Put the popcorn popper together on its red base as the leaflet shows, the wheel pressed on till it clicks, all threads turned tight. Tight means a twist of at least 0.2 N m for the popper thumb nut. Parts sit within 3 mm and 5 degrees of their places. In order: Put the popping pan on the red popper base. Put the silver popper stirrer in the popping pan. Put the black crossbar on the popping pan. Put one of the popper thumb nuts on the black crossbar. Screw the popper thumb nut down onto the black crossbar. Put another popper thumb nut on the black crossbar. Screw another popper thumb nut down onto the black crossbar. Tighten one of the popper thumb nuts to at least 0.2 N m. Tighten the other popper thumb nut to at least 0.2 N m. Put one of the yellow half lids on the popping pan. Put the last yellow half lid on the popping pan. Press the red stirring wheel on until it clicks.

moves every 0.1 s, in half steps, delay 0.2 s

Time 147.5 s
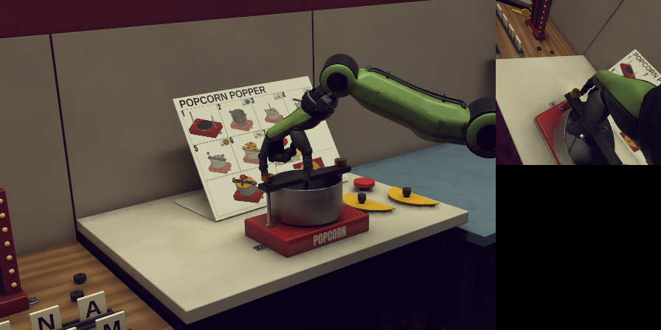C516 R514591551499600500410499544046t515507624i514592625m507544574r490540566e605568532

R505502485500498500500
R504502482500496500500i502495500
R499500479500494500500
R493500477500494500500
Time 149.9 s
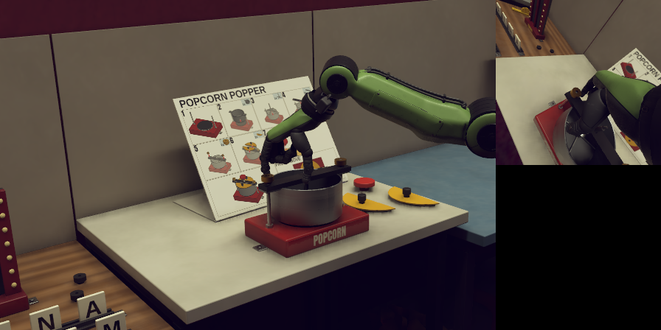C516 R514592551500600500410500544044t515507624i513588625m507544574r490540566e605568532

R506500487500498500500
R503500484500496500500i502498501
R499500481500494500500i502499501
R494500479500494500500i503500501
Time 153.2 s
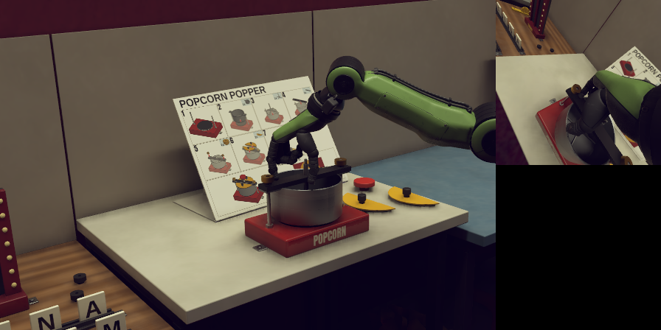C516 R516592551500600500410500544042t515507624i514584626m507544574r490540566e607570532

R491500476500494500500i504503500
R486502475500492500500i505504500
R482502475
R479502478499492498500i505509500
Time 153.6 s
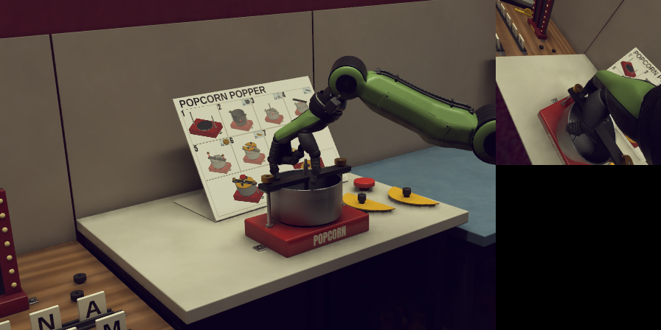C516 R517592549500600500410500543041t515507624i513582625m507544574r490540566e607571531

R479504484i504512500
R480506492500494500500i502514500
R485504499i502513499
R487500505i500510499
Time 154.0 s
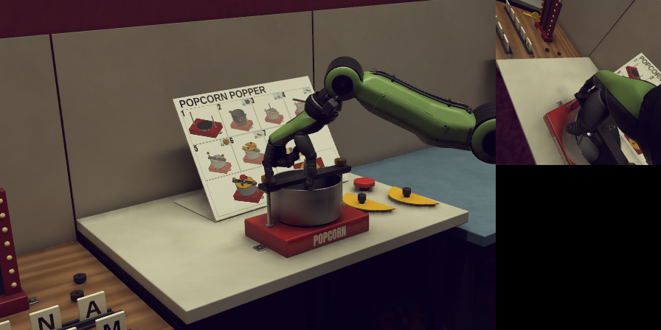C516 R514592545500600500408500539041t515507624i519583626m507544574r490540566e605570529

R490498508i499505499
R492500507i495497500
R495500508500502500500i497493501
R498500511i496492501
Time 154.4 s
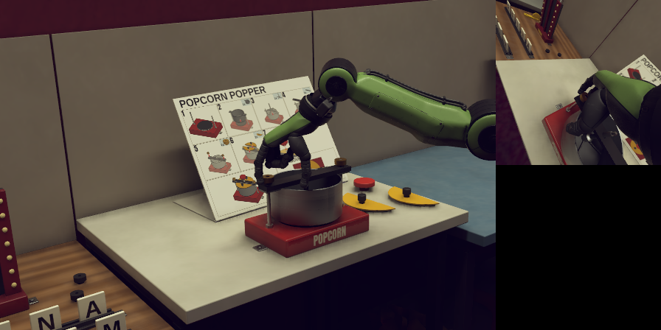C516 R512593546500600500408500538047t515507624i519594625m507544574r490540566e604568529

R501500515500504500500i497493500
R504500518i497494500
R510502520499506498500i497494500
R511500519i496493500
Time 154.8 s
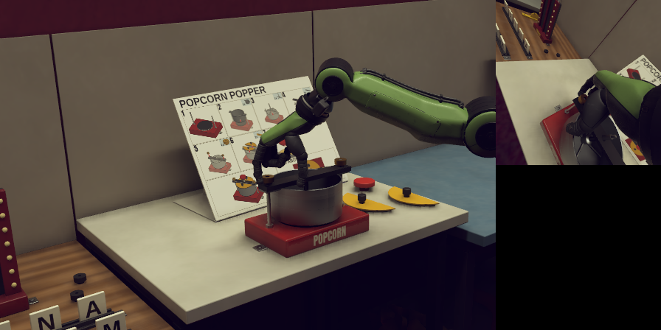C516 R510593547500600500408499539045t515507624i517590625m507544574r490540566e603567529

R515500518500506500500i496491500
R516500515i497489500
R519500510500504500500i498487500
R517500504499504498500i500487500
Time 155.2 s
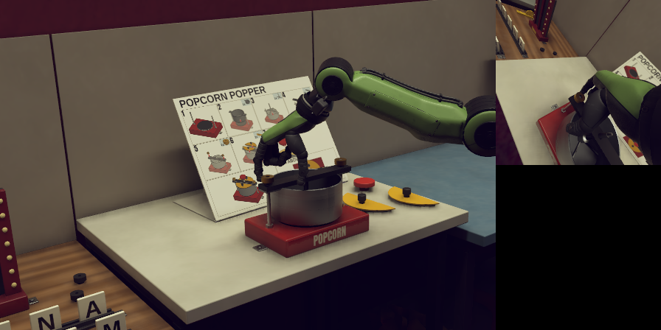C516 R511593550500600500409499542046t515507624i514592625m507544574r490540566e603567530

R515500499i502489500
R511500496500502500500
R511500494
R511500489i502497501
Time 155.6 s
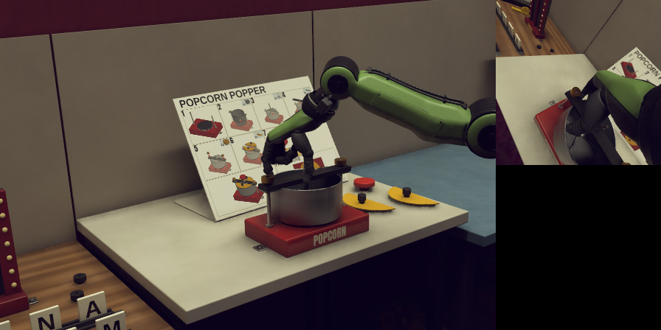C516 R514593552500600500410500544041t515507624i513582625m507544574r490540566e606569532

R508500486500498500500i502499501
R503502484500496500500i502502501
R497502486i502504500
R494502483499496498500i502505500
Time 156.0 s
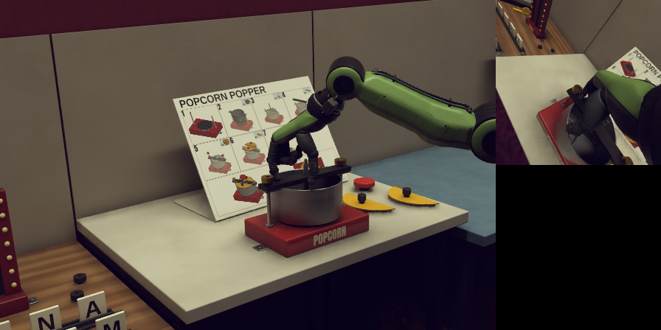C516 R516593550500600500410500544039t515507624i514579626m507544574r490540566e607571531

R493502481499494498500i503507500
R489502481500494500500i503509500
R485502484500494500500i503510500
R484504487i502513500
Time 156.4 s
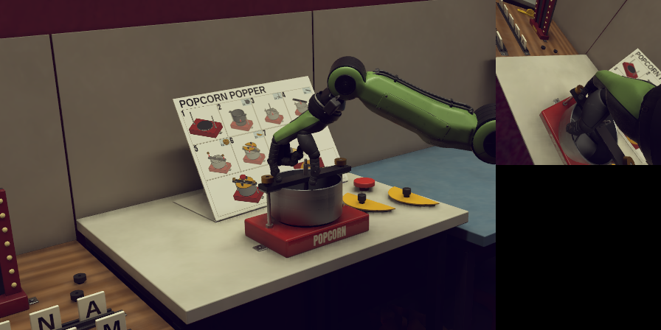C516 R516592547500600500409500541039t515507624i515578625m507544574r490540566e607571530

R484504491500496500500i501514500
R483504496500496500500i500515499
R484502502i500515499
R485500506
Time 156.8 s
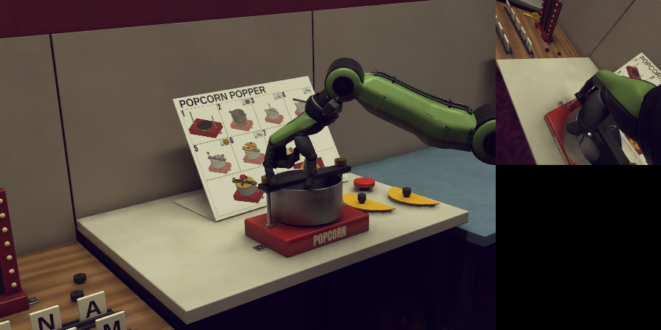C516 R514593544500600500408500539041t515507624i518584626m507544574r490540566e605570529

R489500511i499508499
R492500512
R496500512500502500500i498499499
R498500511i498494500
